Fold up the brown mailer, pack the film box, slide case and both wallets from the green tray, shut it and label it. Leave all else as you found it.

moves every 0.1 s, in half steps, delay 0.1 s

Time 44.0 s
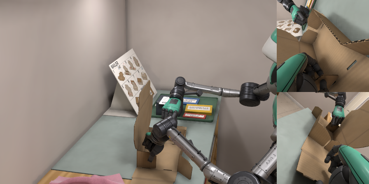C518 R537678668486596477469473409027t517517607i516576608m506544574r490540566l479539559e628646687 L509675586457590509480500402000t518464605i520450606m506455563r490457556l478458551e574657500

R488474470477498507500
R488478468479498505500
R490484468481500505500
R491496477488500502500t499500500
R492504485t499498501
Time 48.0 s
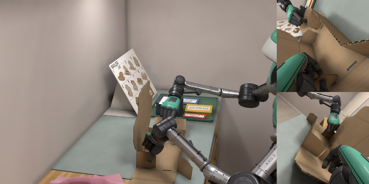C518 R535673659485595473470469410018t516518606i519559608m506543574r490540566l479539559e626647686 L509676586457590509479500402000t517464605i519450607m506455562r490457556l478458551e574657500

R497502504506500499500i500495499
R495490495513500496500i500499499
R492472483521500493500t500507499i501495496m500500499r500500498l500500499
R490458472525500492500t501515497i502489492m500500497r500500497l500500497
R489456466528500490500t502522493i504483488m500500497r500500497
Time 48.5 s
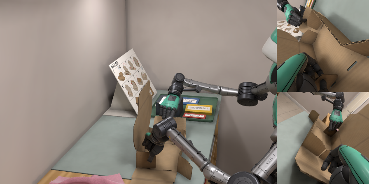C518 R534671659488598482469479407014t516520606i519553607m506543574r490540566l479539559e625645686 L509676586457590509479500402000t517464605i519450607m506455562r490457556l478458551e574657500

R488458460528500490500i502488492m500500497r500500497l501500497
R486462454528500490500t503518493i503486492m500500497r500500497
R485468447527500492500t503519491i503485491m500500497r500500497l501501498
R484474441525500492500t503519489i504483488m500500497r500500497l500500498
R482482439523500491500t503519487i504483485m500500497l500500498
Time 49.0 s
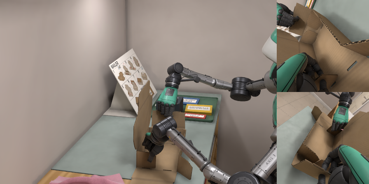C518 R533660649496600506469504405000t517532608i520546605m506544569r491540561l479539555e615638684 L509676586457590509479500402000t517464605i519450607m506455562r490457556l478458551e574657500

R481490435519500493500t503519486i504483484m500500497r500501497l500500498
R485498449513500496500
R490508472i504483483m500500497l500501499
Rm500500497r499501499l500501499
hold
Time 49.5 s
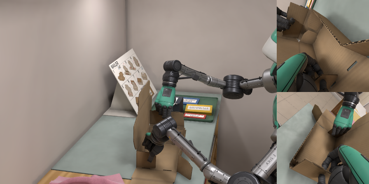C518 R530655637500598521469521407000t516532608i520545606m506546567r491541557l479540552e605634678 L509676586457590509479500402000t517464605i519450607m506455562r490457556l478458551e574657500

hold
Rt502516489i504483485m500499499r500501499l500501500
Rt503512497i500495501m500498505r500501500
Rt502495512i498517518m499500529r500500502
Rt500471516i499543521m498528554r500499506l500500502
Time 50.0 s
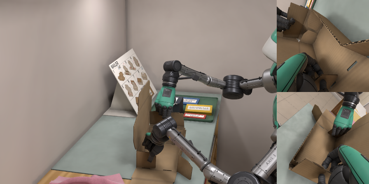C518 R530656637500598521469520407000t516531610i520545609m506546568r490542557l478542551e605635678 L509676586457590509479500402000t517464605i519450607m506455562r490457556l478458551e574657500

Rt499462511i503552512m499555551r500499504l501498505
Rt495470503i504536500m500552527r500499507l501498506
Rt499484499i504519497m502532506
Rt501490498i502510497m502514500r500499503l500499504
Rt502492498r500500501l500500502
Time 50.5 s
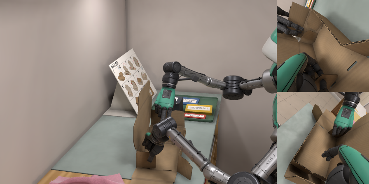C518 R530657637500598520469520407094t513491624i523601626m505600626r490540565l479539558e605635678 L509676586457590509479500402000t517464605i519450607m506455562r490457556l478458551e574657500

R497500504t501499500i500498501m500498500l500500501
R501474518i500493500m500491500
R505448537498500500500i500490500m500489500
R507454551487500504500i500490500m500489500
R510480558473500508500i500490500m500489500
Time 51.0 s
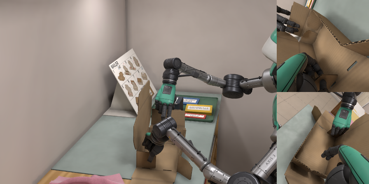C518 R531650641500598519469518407092t515487623i524593626m506595626r490540566l479539559e607633681 L509676586457590509479500402000t517464605i519450607m506455562r490457556l478458551e574657500

R511500562462500511500i500489500m500488500
R511504564460500510500i500490499m500488499
R511506562462500511500i500491499m500490499e551518525
R510504560462500513500t500512503i500498500m500497499r500500499l500500499
R510504560462500513500t500502500i500499500m500499500r500500501l501500500
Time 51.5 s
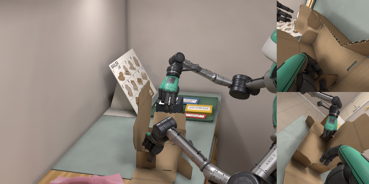C518 R534649654491599491469488406076t515488623i524579625m506579625r490540566l479539559e617637687 L509676586457590509479500402000t517464605i519450607m506455562r490457556l478458551e574657500

R510506558462500511500t500504501i500498501m500498501
R506506539475500506500t500506500i500497500r500500501l500500501
R500504516490500503500t500513500
hold
Rt499510500
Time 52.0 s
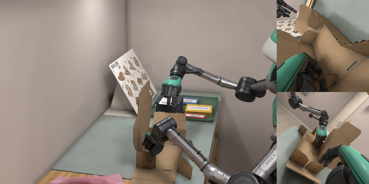C518 R536649664483593466471463412061t516500625i524576625m506576626r490540567l479539560e624641689 L509676586457590509479500402000t517464605i519450607m506455562r490457556l478458551e574657500

Rt499511500
Rt500505500i500498500m500498499r500500499
Rt501519498i499490498m500491497r500500498l500500498
Rt500501500i500501500m500501500r500500499l501500500
R497506506500500502500t500502500
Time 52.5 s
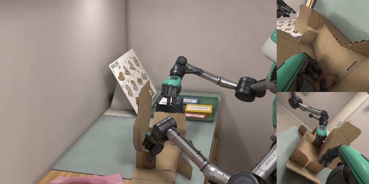C518 R536649664483593467471463412041t515516624i523572625m506572624r490540566l478539559e624641689 L509676586457590509479500402000t517464605i519450607m506455562r490457556l478458551e574657500

R503514521499500506500r500500501l500500501
R509524538501500510500
R510530544500500512500
R510532544500500514500
R508532544500500514500
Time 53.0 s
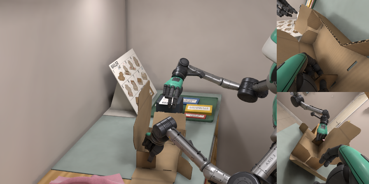C518 R538653670477592467473461412043t515518624i524576625m506576625r490540566l479539560e628642690 L509676586457590509479500402000t517464605i519450607m506455562r490457556l478458551e574657500

R507532535502502512500
R502532512503502508500
R496534487
R491536477
R490536472500500500500
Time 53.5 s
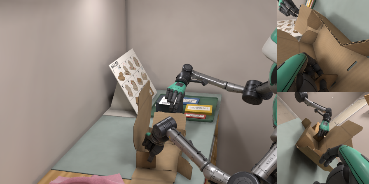C518 R539660675468589468476460412043t515518624i524576625m506576625r490540566l479539560e633645690 L509676586457590509479500402000t517464605i519450607m506455562r490457556l478458551e574657500

R490536474498500502500
R490536468494500501500
R488526460488500500500
R485510451482498499500
R482492445480496499500e488514486
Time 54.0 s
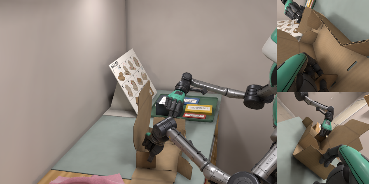C518 R537667666467587463477454414043t515518624i524576625m506575625r490540566l479539560e633651685 L509676586457590509479500402000t517464605i519450607m506455562r490457556l478458551e574657500

R480484441482496499500
R479484434482496497500
R478488428482496495500
R477500424484494496500
R478510426493494495500
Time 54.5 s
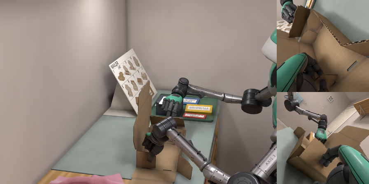C518 R533663652469580449479442421043t515518624i523575625m506576625r490540566l479539560e629654682 L509676586457590509479500402000t517464605i519450607m506455562r490457556l478458551e574657500

R479516432505496491500
R483516447516498490500
R490514470
Ri501498500
R496510499
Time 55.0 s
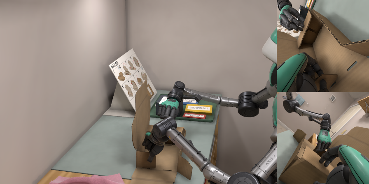C518 R530665637475583450479445419043t515518624i523577625m506576625r490540566l479539560e624655678 L509676586457590509479500402000t517464605i519450607m506455562r490457556l478458551e574657500

hold
R496510497504500499500t500504500i500500501 L498524500
R491512491506500499500t500505500i500501500 L496516499
R488516488510500499500t500505500 L496512501
R491516493510502497500t500504500 L496512501
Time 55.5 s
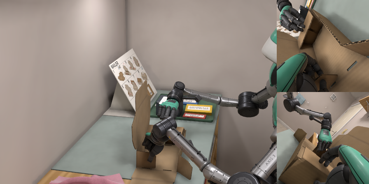C518 R529666636475584452478447418040t515521624i524577625m506577625r490540566l479539560e623655677 L509675586458590509479500402000t517464605i519450607m506455562r490457556l478458551e574657500

R496512499510502497500t500507499i499496500m500496500l500500499
R498512502510502499500m500496499r500500498l500500498
R497512504512500500500i499495500 L496512501
R499512504510502499500r500501498l501500498
R499512506510502497500
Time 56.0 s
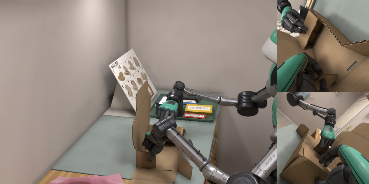C518 R529667636475588459477454414036t515524624i524576626m506575625r490540565l478539558e623654678 L509675586458590509479500402000t517464606i519450607m506455562r490457556l478458551e574657500

R499512506510502497500i500495499m500496499
R497510506510500499500i500494499m500496500r500500499
R499510506510502499500t501502500
R499508506510502499500t501503500
R499508506510502499500m500497500
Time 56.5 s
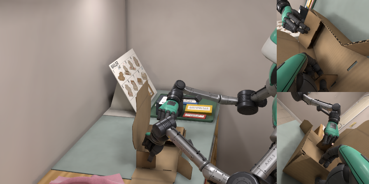C518 R529669637475591467476461411031t515527624i524573625m506573625r490541563l479539557e623653679 L509675586458590509479500402000t517464605i519450607m506455562r490457556l478458551e574657500

R499508504510500499500
R497510504512500498500
R497514504510502497500i499495499
R499524504i499496499m500498499e505496505
R499532504 L496512501
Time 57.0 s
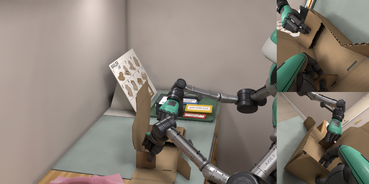C518 R529669637475593474476468408028t516529624i524573625m506572625r490540563l479539557e623652680 L509675586458590509479500402000t517464606i519450607m506455562r490457556l478458551e574657500

hold
R497514504t500503499i500496500m500497500
Rt500504499m500496500
Rt500505499i500495500r500500499l500501499
Rt500505498i500495499m500495499
